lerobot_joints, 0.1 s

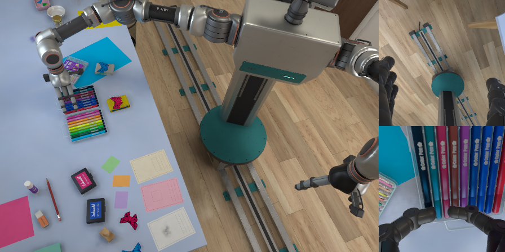R joints 101 96 -120 50 -74 75 99, 319 -835 22, 5 6 -100, 84 54 8, 14, tips 0 -16 129, 23 103 129, 0 15 131, -23 101 130. L joints 123 12 -122 45 -51 98 -63, 661 129 367, 0 0 -100, 0 -100 0, 126, tips 0 76 145, 23 -74 147, 0 -74 147, -23 -74 147. Torso joints 570. Base. Camera 1004 -279 1115, -52 0 -86, -19 98 11
{"right_j1.pos": 101.3, "right_j2.pos": 95.8, "right_j3.pos": -120.3, "right_j4.pos": 49.7, "right_j5.pos": -73.6, "right_j6.pos": 75.1, "right_j7.pos": 98.5, "right_grip.pos": 11, "right_thumb_x.pos": 0.0, "right_thumb_y.pos": -16.5, "right_thumb_z.pos": 128.7, "right_index_x.pos": 23.0, "right_index_y.pos": 102.6, "right_index_z.pos": 129.1, "right_middle_x.pos": 0.0, "right_middle_y.pos": 15.2, "right_middle_z.pos": 131.1, "right_ring_x.pos": -23.0, "right_ring_y.pos": 101.4, "right_ring_z.pos": 130.3, "left_j1.pos": 123.2, "left_j2.pos": 11.7, "left_j3.pos": -121.7, "left_j4.pos": 44.9, "left_j5.pos": -51.0, "left_j6.pos": 97.8, "left_j7.pos": -63.4, "left_grip.pos": 100, "left_thumb_x.pos": 0.0, "left_thumb_y.pos": 75.7, "left_thumb_z.pos": 144.9, "left_index_x.pos": 23.0, "left_index_y.pos": -74.0, "left_index_z.pos": 146.6, "left_middle_x.pos": 0.0, "left_middle_y.pos": -74.0, "left_middle_z.pos": 146.6, "left_ring_x.pos": -23.0, "left_ring_y.pos": -74.0, "left_ring_z.pos": 146.6, "t1.pos": 569.7, "forward.pos": 0.0, "left.pos": 0.0, "turn_left.pos": 0.0}

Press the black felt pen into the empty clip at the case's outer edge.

{"right_j1.pos": 100.5, "right_j2.pos": 95.3, "right_j3.pos": -122.1, "right_j4.pos": 49.0, "right_j5.pos": -71.4, "right_j6.pos": 72.4, "right_j7.pos": 97.6, "right_grip.pos": 11, "right_thumb_x.pos": 0.0, "right_thumb_y.pos": -16.7, "right_thumb_z.pos": 128.8, "right_index_x.pos": 23.0, "right_index_y.pos": 103.0, "right_index_z.pos": 129.4, "right_middle_x.pos": 0.0, "right_middle_y.pos": 15.3, "right_middle_z.pos": 131.0, "right_ring_x.pos": -23.0, "right_ring_y.pos": 103.2, "right_ring_z.pos": 128.6, "left_j1.pos": 123.2, "left_j2.pos": 11.7, "left_j3.pos": -121.7, "left_j4.pos": 44.9, "left_j5.pos": -51.0, "left_j6.pos": 97.8, "left_j7.pos": -63.4, "left_grip.pos": 100, "left_thumb_x.pos": 0.0, "left_thumb_y.pos": 75.7, "left_thumb_z.pos": 144.9, "left_index_x.pos": 23.0, "left_index_y.pos": -74.0, "left_index_z.pos": 146.6, "left_middle_x.pos": 0.0, "left_middle_y.pos": -74.0, "left_middle_z.pos": 146.6, "left_ring_x.pos": -23.0, "left_ring_y.pos": -74.0, "left_ring_z.pos": 146.6, "t1.pos": 569.7, "forward.pos": 0.0, "left.pos": 0.0, "turn_left.pos": 0.0}
